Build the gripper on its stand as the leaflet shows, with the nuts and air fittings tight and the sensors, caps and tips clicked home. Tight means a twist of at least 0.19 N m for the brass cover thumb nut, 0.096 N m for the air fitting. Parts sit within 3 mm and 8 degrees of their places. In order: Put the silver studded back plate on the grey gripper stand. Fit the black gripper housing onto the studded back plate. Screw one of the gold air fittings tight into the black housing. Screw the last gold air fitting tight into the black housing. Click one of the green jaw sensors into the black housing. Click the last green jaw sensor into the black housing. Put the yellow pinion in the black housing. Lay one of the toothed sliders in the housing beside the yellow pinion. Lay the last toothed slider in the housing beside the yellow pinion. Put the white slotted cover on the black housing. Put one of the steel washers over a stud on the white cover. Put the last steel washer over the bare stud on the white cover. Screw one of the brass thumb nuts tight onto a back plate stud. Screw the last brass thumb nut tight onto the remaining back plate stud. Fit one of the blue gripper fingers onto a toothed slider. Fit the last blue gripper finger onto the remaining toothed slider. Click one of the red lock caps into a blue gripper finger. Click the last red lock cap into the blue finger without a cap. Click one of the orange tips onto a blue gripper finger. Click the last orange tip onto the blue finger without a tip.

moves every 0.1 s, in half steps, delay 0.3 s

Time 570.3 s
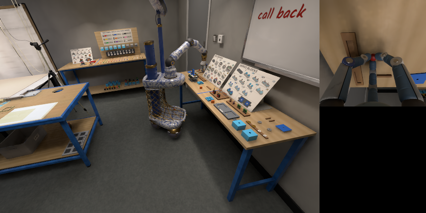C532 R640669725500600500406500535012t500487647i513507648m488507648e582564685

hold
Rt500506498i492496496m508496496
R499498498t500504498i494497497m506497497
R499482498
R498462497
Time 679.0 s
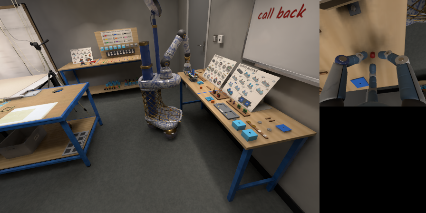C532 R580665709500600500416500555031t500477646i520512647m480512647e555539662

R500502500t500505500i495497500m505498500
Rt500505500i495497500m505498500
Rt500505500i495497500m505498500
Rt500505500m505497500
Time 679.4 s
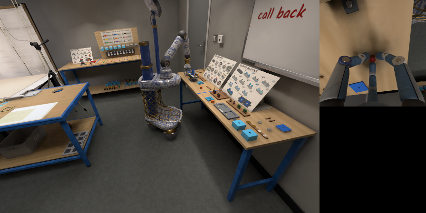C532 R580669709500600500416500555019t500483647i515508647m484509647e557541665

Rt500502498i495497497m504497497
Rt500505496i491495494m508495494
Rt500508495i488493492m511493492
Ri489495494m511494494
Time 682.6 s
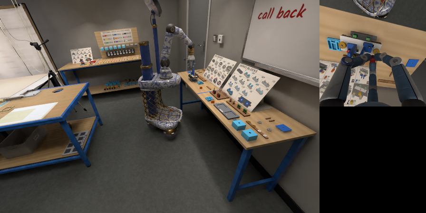C532 R586634674501600500518500598010t500487646i510506646m488507646e525523647

hold
hold
hold
hold
R496510500
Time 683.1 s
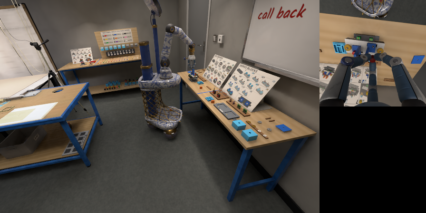C532 R587633671500600499525501597010t500487646i510506646m488507646e525522647

R494522501
R496536500
R497546499
R500540500
R500526500
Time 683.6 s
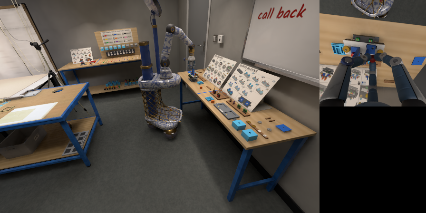C532 R586636672500600499524501597010t500487646i510506646m488507646e526523647

R500512500
R500504500
hold
hold
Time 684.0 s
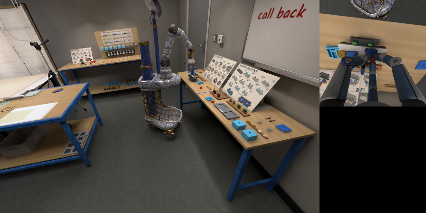C532 R586644672500600499525501597010t500487646i510506646m488507646e532524647

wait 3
R497508499501502497500
R497514499502502496500
R500512500
R500508500
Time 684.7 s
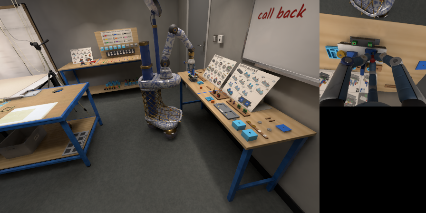C532 R586644672500600499525501597010t500487646i510506646m488507646e532525647

R500506500
R503504501
R503504501
R503504501
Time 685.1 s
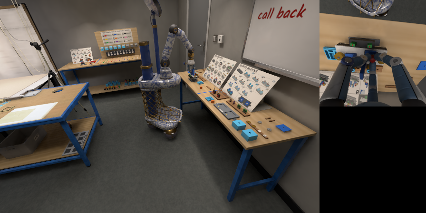C532 R585647672502600500525499597010t500487646i510506646m488507646e533525647

R500504500
R499506498
hold
hold
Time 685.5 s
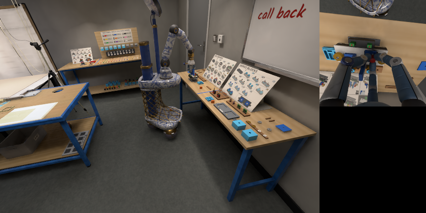C532 R586648672502600500525499597010t500487646i510506646m488507646e534525647

R500504500
hold
hold
Rm510493495
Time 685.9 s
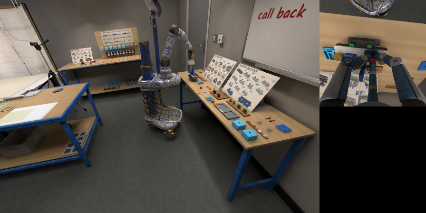C532 R586648672502600500525499597010t500488646i510506646m488507646e534525647

hold
hold
R498502501
R498498501
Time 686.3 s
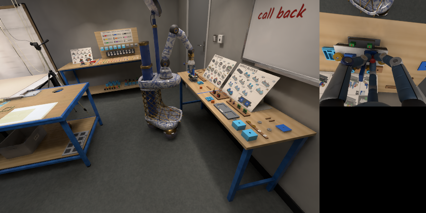C532 R586648672502600500525499597010t500488646i510506646m488507646e534525647

R499498498
R499496498
R500494500
R500494500
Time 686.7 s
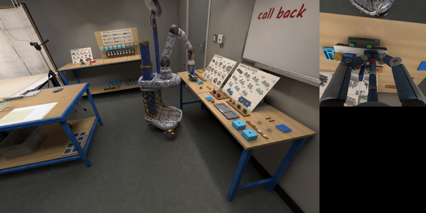C532 R586648672502600500525499597010t500488646i510506646m487507646e534525647

R500494500t499507497i491495495m511493494
R500492500
R500488500499500503500
R500486500
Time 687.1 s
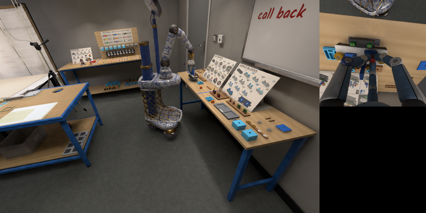C532 R586647672502600500525499597010t500488646i510506646m487507646e533525647

R500490500
hold
hold
R500500500498500501500
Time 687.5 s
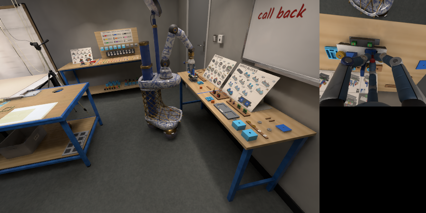C532 R586645672501600500525500597010t500487646i510506646m487507646e532525647

hold
hold
hold
Rt499508496m512493493
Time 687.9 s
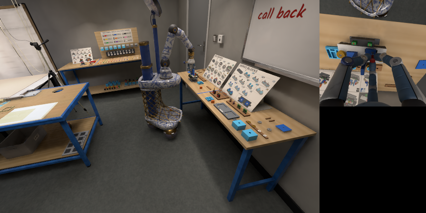C532 R586644672500600500525500597010t500487646i510506646m487507646e532524647

hold
hold
R497510499502500499500
R496516498
R499514498
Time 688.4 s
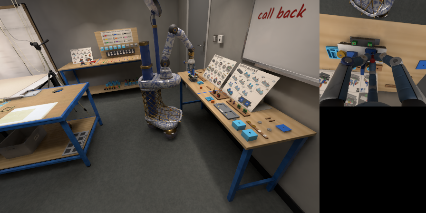C532 R586644672500600499525501597010t500487646i510506646m488507646e532525647

R500510500
R501506502
R503504501
R503504501
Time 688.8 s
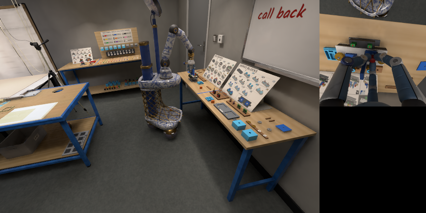C532 R585647672501600500525500597010t500487646i510506646m488507646e533525647

R503504501
R500504500
R500504500t499508497i492496496m511494494
hold
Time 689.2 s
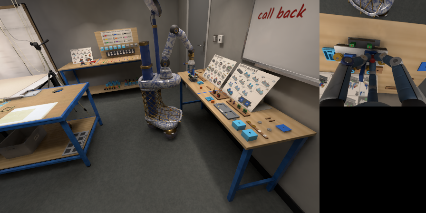C532 R586648672501600500525500597010t500487646i510505646m488507646e535525647

hold
Rt499508496m511493493
hold
hold
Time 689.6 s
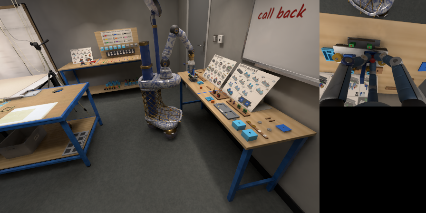C532 R586649672501600500525500597010t500487646i511505646m488507646e535526647

hold
hold
R499502498t499512494i485494492m516489490
R499504498t499510495i487494493m513491492
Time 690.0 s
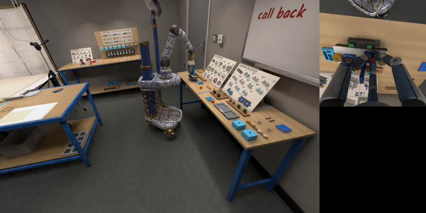C532 R586649672501600500525500597010t500488646i511505646m488507646e535526647

R500504500t500503499i496498498m505497498
Rt500499500i501500500m500501500
Rt500498500i502501500m499501500
Rt500498500i502501500m498501500
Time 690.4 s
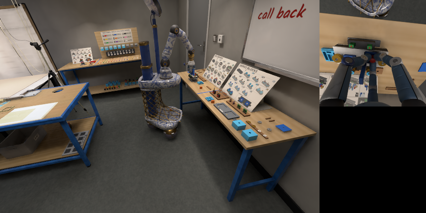C532 R586649672501600500525500597010t500488646i510505646m488507646e536526647

Rt500498500i502501500
Rt500498500i502501500m498501500
Rm499500500
Rt500498500i502502500
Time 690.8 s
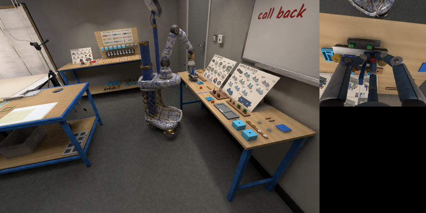C532 R586650672501600500525500597015t500485647i513506647m486509646e536526647

hold
hold
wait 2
R500498500
R500496500t500503500i497499500m502499500
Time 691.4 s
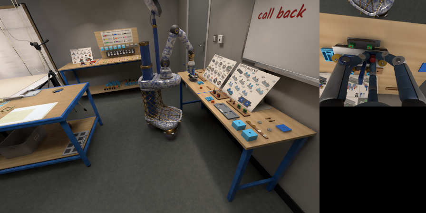C532 R586650672501600500525500597020t500482647i516508647m485509646e536526647

Rt500505500i495498500m504497500
Rt500505500
Rt500505500i495497500m504497500
Rt500503499i496498498m503498498
Rt500508495i489494493m511494493
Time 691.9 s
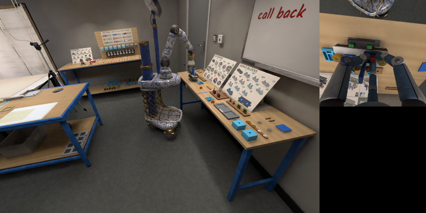C532 R586649672501600500525500597014t500486647i513508647m487508647e536526647

Rt500513492i483490488m517490488
Rt500515492i482489488m519490488
Ri483490489m518490489
Rt500514493
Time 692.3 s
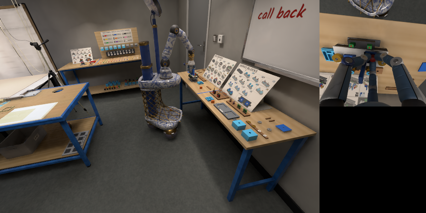C532 R586649672501600500525500597010t500487646i511506646m488507646e536526647

hold
hold
hold
R500502500
R500506500
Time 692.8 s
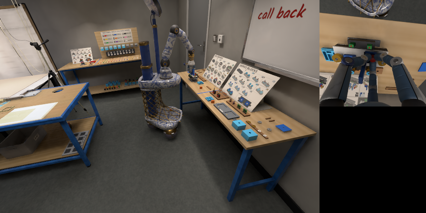C532 R586649672501600500525500597009t500488646i511506646m489507646e536526647

R500506500
R500506500
R500506500
hold
hold
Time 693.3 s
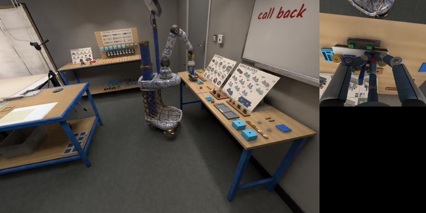C532 R586650672501600500525500597009t500488646i511506646m489507646e536526647

Ri482491489
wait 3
R500502500
R499500503
hold
R499502506
hold
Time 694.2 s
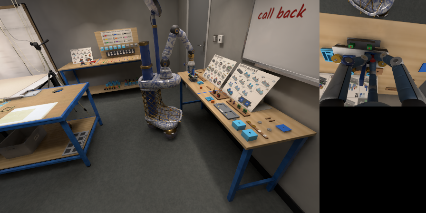C532 R586650672501600500525500597009t500488646i511506646m489507646e536526647

hold
hold
R499500503
R498500504
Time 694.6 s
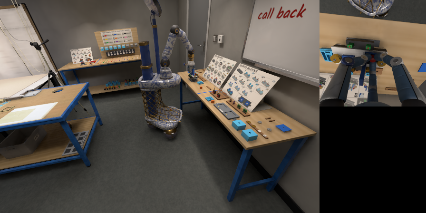C532 R586650672501600500525500597009t500488646i511506646m489507646e536526648

R498502504
hold
R500502500501498502500
hold
R500500500500500500500
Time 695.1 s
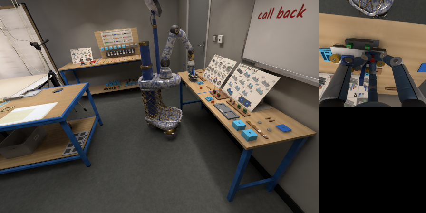C532 R585650673501600500525500597009t500488646i511506646m488507646e536526648

hold
hold
R501502497
Rt500514492i483492489m517489489
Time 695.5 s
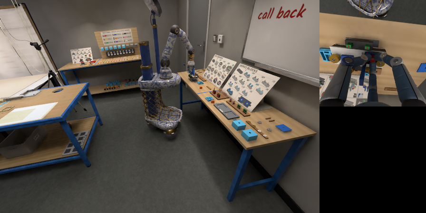C532 R585650673500600500525500597009t500488646i511506646m488507646e536526648

R501502497
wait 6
R501500497
R500500496
hold
hold
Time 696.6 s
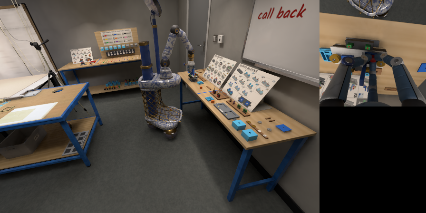C532 R586650673500600500525500597009t500489646i511507646m488507646e536526648

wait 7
Rt500507497i491495495m509495495
Rt500499500i499500500m501500500
Ri501500500m499500500
Rt500498500i501501500m499500500
Rt500498500i501501500m498501500
Rt500498500i502501500
Rm498501500
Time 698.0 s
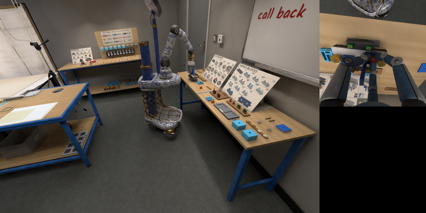C532 R585650672500600500525500597013t500487646i512508646m487508646e536526647

Rt500498500m499500500
Rt500498500i502500500m499500500
Rt500498500
Rt500498500
Ri501501500
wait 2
R500488500
R500468500
R500444500
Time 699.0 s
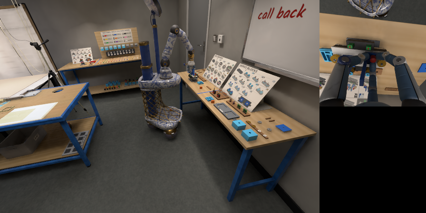C532 R585650672500600500525500597021t500482646i516509646m484509646e536526647

R500424500
R502420487500502500500t500494500i506503500m494504500
R506428464501506502500t500492500i507504500m493504500
R515460432501514502500
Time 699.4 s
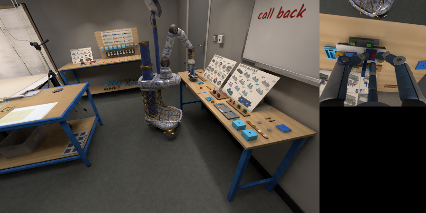C532 R586643672501600500525500597021t500482646i516510646m484509646e531524647

R523504399498520501500
R527534380498522501500
R529544375500524500500
R528544373500524500500
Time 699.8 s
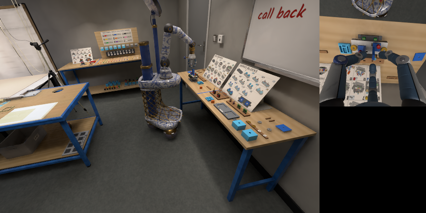C532 R587629664501600501530499595034t500475646i522513646m479512646e520522646

R527544371497524499500
R527546371497526499500
R528546373497526499500
R525546377497524499500
